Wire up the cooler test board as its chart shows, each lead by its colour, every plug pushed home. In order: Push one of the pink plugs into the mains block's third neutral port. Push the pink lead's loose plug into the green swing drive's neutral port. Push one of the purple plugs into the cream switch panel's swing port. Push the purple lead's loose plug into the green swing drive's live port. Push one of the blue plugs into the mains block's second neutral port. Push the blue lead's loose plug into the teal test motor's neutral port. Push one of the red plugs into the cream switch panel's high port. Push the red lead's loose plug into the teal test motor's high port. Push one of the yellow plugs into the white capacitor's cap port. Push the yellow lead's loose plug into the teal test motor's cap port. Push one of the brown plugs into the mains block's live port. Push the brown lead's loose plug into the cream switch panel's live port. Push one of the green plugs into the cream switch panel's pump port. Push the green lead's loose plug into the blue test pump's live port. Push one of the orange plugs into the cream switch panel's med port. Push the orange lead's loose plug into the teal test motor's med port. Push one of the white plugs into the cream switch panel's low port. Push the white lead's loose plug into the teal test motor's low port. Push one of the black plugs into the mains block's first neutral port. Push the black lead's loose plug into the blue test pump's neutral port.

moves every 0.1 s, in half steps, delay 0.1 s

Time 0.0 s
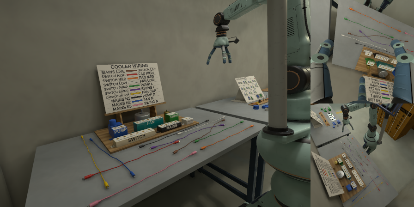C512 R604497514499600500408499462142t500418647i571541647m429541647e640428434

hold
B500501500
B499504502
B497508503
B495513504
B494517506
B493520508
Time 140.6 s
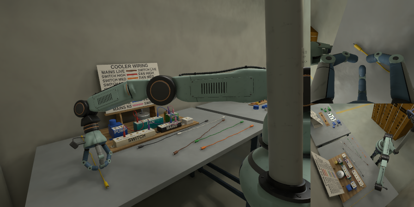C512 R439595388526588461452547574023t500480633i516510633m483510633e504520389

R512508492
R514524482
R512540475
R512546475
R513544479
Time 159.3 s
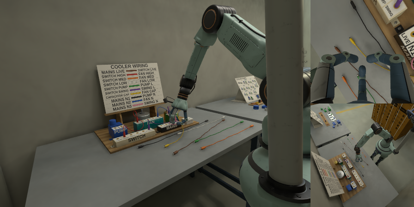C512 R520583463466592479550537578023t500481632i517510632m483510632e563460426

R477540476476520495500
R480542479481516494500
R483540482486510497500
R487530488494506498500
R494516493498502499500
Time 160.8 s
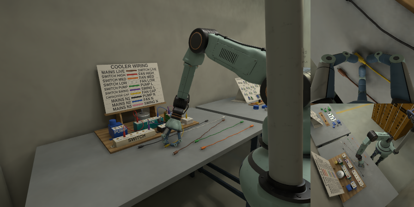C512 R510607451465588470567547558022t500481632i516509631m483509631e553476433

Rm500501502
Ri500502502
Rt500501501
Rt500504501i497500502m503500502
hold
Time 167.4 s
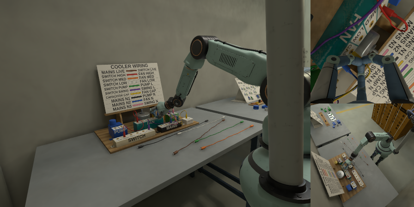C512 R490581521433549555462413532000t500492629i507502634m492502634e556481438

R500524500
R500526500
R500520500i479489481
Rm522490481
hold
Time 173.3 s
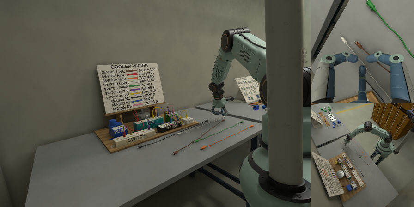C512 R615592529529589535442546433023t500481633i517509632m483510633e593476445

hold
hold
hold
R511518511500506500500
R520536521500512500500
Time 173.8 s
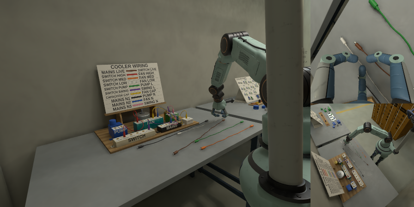C512 R616595531530588536443547432023t500481633i517509632m483510633e593478446

R524548527502518501500
R522548526502518501500
R515542517500510500500
R506530507
R501516503
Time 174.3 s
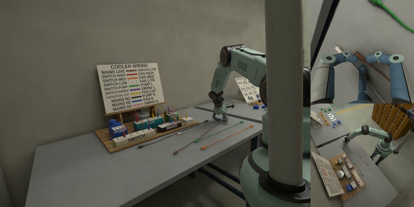C512 R622606536534589531435546440023t500481633i517509632m483510633e595492452

R501510498
Ri500501501
Rt500501500i500502501
Rm499502502
hold
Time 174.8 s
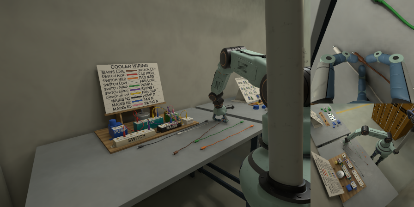C512 R622607537534588532435547440021t500481632i516508632m484508631e595493452

Ri500503502
Rt500505501i496500502m503500502
Ri496499501m503499501
Ri496498500m504498500
Rt500504500i495497500m504498500
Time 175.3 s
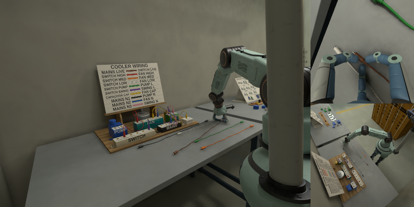C512 R622607537534588532435547440016t500483633i513508633m486508633e595493452

Rt500504500m504498500
Ri496498500m504498500
Rt500504500i499500499m504498500
Rt500504500m504497500
Ri500500499m500500499
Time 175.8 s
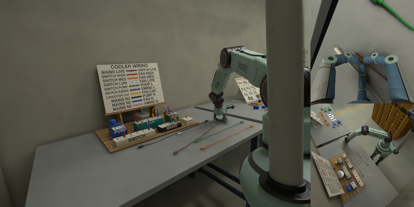C512 R622607537535588532435547441009t500485632i510506634m491505633e595493452

Rt500501499i496498497m503498497
Rt500506497i489494493m510494492
Rt500511494i483491487m516491487
R500506500t500512493i482490485m518491485
R498492499500502500500t500508496
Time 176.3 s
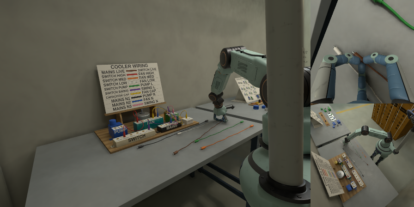C512 R622607536534588532435547440002t500491628i509503632m492502632e595494452

R495470496499502502500t500506498i482492486m518492486
R491446490498506510500t500507497
R489430489500510517500i482493485m518492485
R482422486499514523500t500508496i481493484m519492484
R473420482497518529500
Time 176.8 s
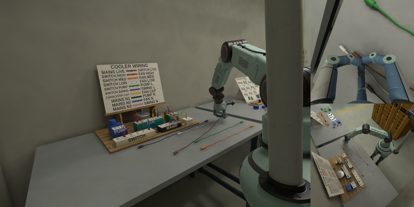C512 R619595535528591530428541445001t500492629i509502633m492502633e596481447

R458430476495520533500i481492484
R442442472495520533500t500508495
R430456470495520533500i480492483m520491483
R423474467495518533500
R420484468497518533500
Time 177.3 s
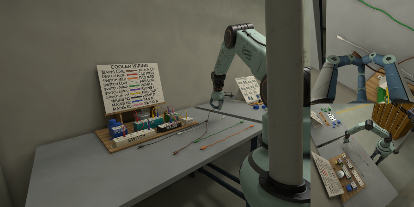C512 R607580528508597525411519458001t500492629i509502633m492502633e595470441

R417488466497520533500t500509495
R417490466495520533500
R417490466495520533500t500509494
R417492466497520533500i480491482m521490482
R418492467497518533500
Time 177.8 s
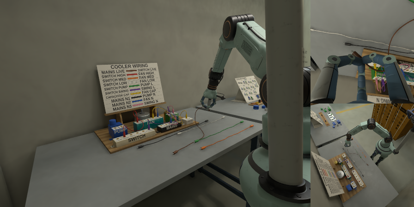C512 R581576518482595524403487478000t500493630i509502634m492502634e590461435

R417490466497518533500
R417490466498520532500i479491482
R417492466497520533500t500509494
R417492464497518533500
R418490467497518533500
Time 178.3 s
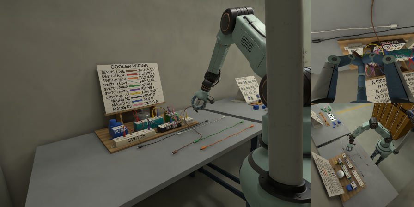C512 R560573510461588527408461494000t500492630i509502634m492502634e586457431

R417490466497520533500t500510493
R417492464497520533500
R417492464497518533500
R418492467498518532500
R418492469498520532500
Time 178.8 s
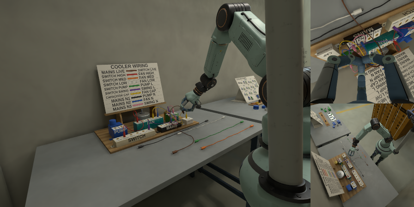C512 R537570501442574534424436511000t500492630i509502634m492502634e580454427

R415494474497520533500
R414498483498518532500
R415508502499518530500
R419520519497518529500
R438544525498512521500
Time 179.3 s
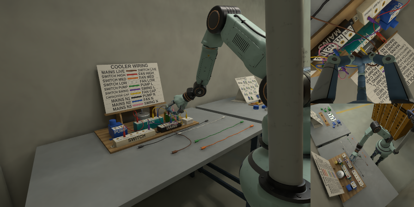C512 R511570496430555546451417526000t500493630i509502634m492502634e567461429

R464562520
R482560512
R494548504
R502526501
hold
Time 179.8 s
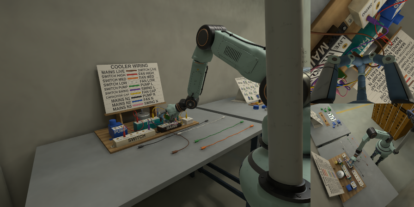C512 R504584500428551548457414528000t500493630i509502634m492502634e562473436

hold
R500500500
hold
hold
hold
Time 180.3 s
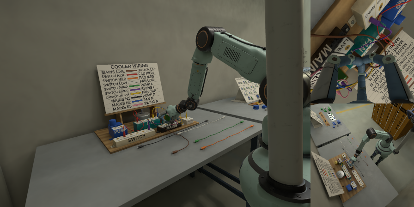C512 R504584500429551548457414528000t500493630i509502634m492502634e562473436

hold
hold
hold
R500504500498500504500
R502508501498500506500
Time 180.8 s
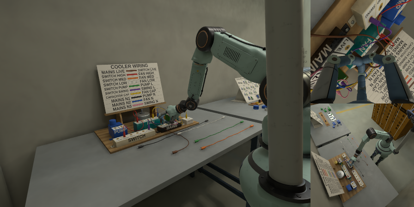C512 R504584500428551548458414528000t500493630i509502634m492502634e562473436

R502512501498500506500
R503512499496500505500
R500512500
R500510500
R500512500
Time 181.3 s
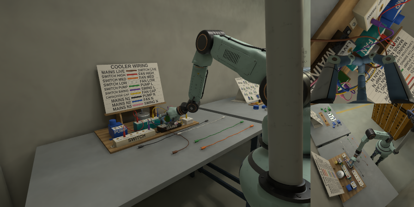C512 R504587500426549547461413530000t500493630i509502634m492502634e562476438

R500512500
R500516500497500497500
R500518500496500494500
R498520499496500494500
R498522499m521489481
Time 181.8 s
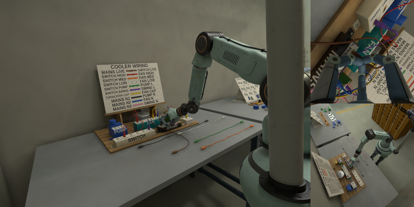C512 R504589500427551546460414531000t500494630i509503634m493504634e562478439

R498522499
R500520500
Ri478489481
R498518499
R498514499m522487481
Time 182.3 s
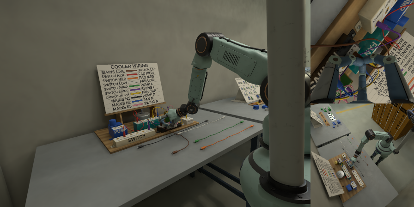C512 R504590500427551546459414531000t500495630i509504635m493505634e561478439

R498508499
R500504500
R500500500
Rt500509493
Rm522488480
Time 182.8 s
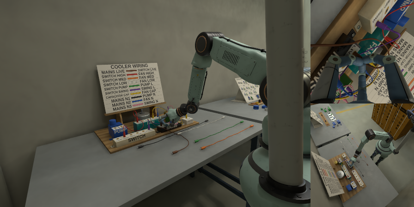C512 R504590500428552546459415532000t500494631i509503635m493503635e561477439

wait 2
Rt500508493i480491482m519490482
Rt500500498i491497490m509496490
R500500500t500491502i503504496m496503496
Rt500488503i508507498m491506498
R500500500t500488504i508508500m490507500
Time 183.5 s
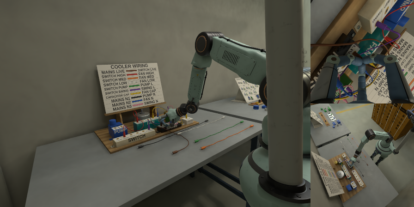C512 R504590500428552545458415532008t500489631i511506632m490505631e561477439

Rt500489503i506505501m493505501
Rt500490503i502501501m497502501
Rt500489503
R506502496t500489503i500499500
R515490491t500489504m501500500
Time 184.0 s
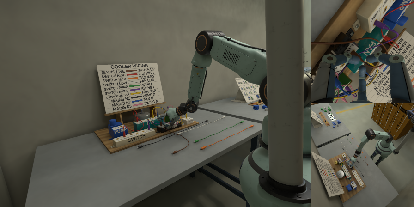C512 R504589500428553545458415532021t500484630i517510633m483510633e561477438

R526476483500500500500t500490504
R538458475
R546448471496504500500t500504500
R546448471484510502500t500507498
R537458472474516505500t500507498
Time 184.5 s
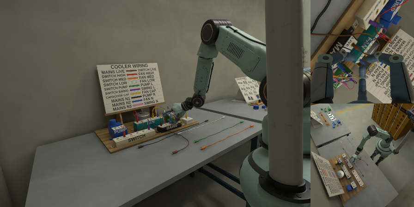C512 R513579494429554546459416536026t500476634i517509633m484510633e567467434

R526470472469518502500
R518484471467518502500
R515492467469520502500
R514496467469522502500
R510498465467520502500
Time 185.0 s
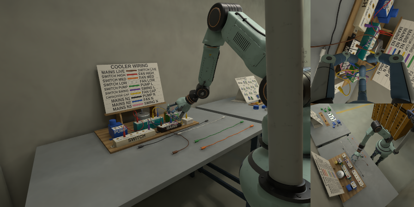C512 R521573485436565541473431568022t500481633i517509633m484510633e571453423

R510500465467520502500
R511502463468520500500
R510502465468520500500
R508506464468522500500
R508506464468522498500
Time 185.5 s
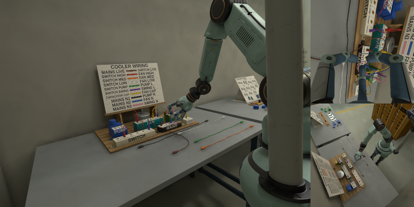C512 R523574476442575533488452587022t500481633i517509633m484510633e571449418

R506506464468522498500
R508506464468522498500
R508506464468522498500
R508506464468522498500
R508506464468522498500
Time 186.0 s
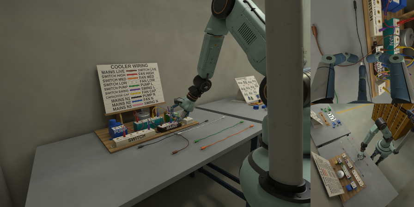C512 R526575465450584520510482598022t500481633i517509633m484510633e571446414

R508506464468524498500
R508506464469524496500
R508508464469522496500
R508510464469524496500
R508510464470524494500
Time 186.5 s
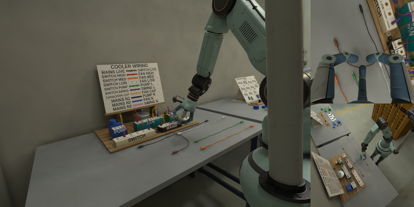C512 R528577454455589506532509594022t500481633i517509633m484510633e571445412

R506510464470524494500
R503514465470524494500
R503518467470524494500
R499520470472526495500
R497522471472526495500
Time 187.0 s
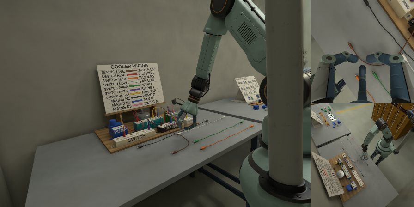C512 R529581445459591493552530580022t500481633i517509633m484510633e570446413

R496526473472524495500
R492528477472524495500
R490530481474524494500
R489532485476524495500
R487532488483518495500
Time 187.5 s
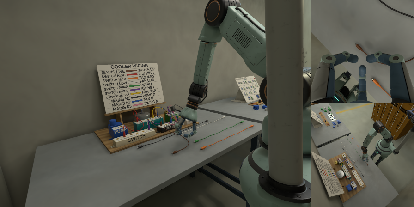C512 R527588438460589480570544556022t500481633i517509633m484510633e566451419

R485534490488512497500
R486528492494506500500
R494512498498502499500
R500502500
hold
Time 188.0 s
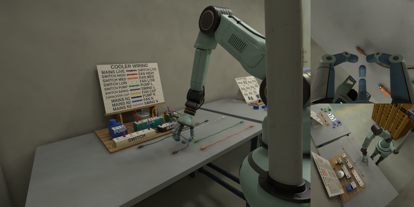C512 R524595436460588476576547546022t500481633i517509633m484510633e562458424

hold
R491518494500502500500
R486536488500504500500
R483548484500504500500
R483550484
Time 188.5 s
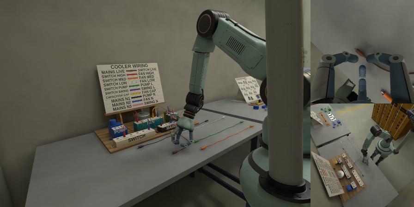C512 R522602434460588476577547544022t500481633i517509633m484510633e558463426

R489542491502502501500
R495530496
R498516499
Ri500502501
R498510499m499502502
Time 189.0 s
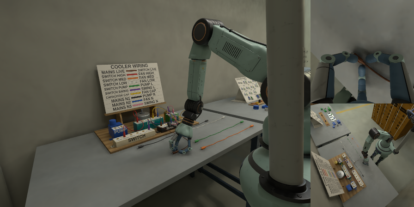C512 R520607433460589477577546544021t500480632i517508632m485508631e555467429

Rm498503502
Rt500505500i496500501m503500502
hold
Ri496499501m503499501
R500510500i496499501m504499501
Rt500504501i496498501m504499501
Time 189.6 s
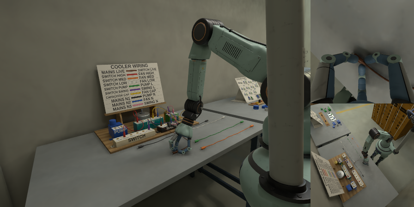C512 R520607433460589477577547544016t500482632i513507632m487507632e555467429

Ri496498501m504499501
R500510500500500500500t500499501i495498500m500501500
Ri495498500
Ri499500499m501500499
Rt500506498i493497495m508497496
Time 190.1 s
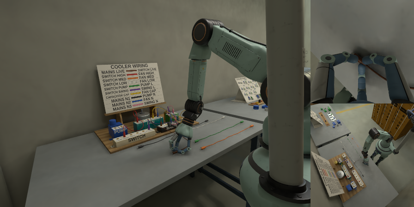C512 R520607433459588477577547544011t500480632i508504633m489505632e556467429

Rt500511495i487494489m514494490
Rt500514492i483491484m518492486
R498506499t500512494
R500490500t500507498i483493485m517493487
R503470503502498501500i483493486m517494487
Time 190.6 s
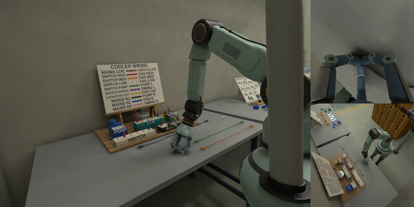C512 R520608433460588477577547544002t500489626i507501631m491501631e556468429

R509454506509490504500t500506499i482493486m518494487
R511446505517482507500t500506498m518493486
R507446503521478506500t500507497i481492484
R505450504524474505500m519493485
R498450506526472506500t500507496i480492483
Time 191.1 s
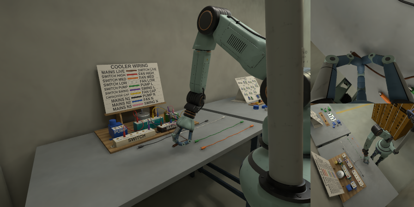C512 R522596434459589482569544558001t500490628i507501633m491501632e560457422

R493452506525474508500
R485456509525474508500t500508496m520492484
R477460510525474508500
R469466511526474506500i479491482
R465472512526474506500t500508495m520492483
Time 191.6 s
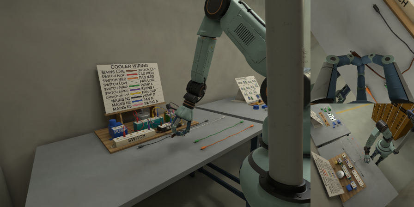C512 R519583437456589493548530582001t500491629i507501634m491501633e564447412

R459478511525474508500t500509495
R454482512527474509500
R454488514527476507500i478491481m521492482
R454490514527474507500t500509494
R454490512527474507500
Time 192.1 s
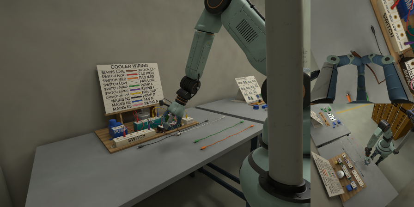C512 R507577440451587504524510597001t500491630i507501634m491501634e562445407

R454490512527474507500
R454492514527476507500
R454492514527476507500
R452490513527474507500
R454490514529474508500
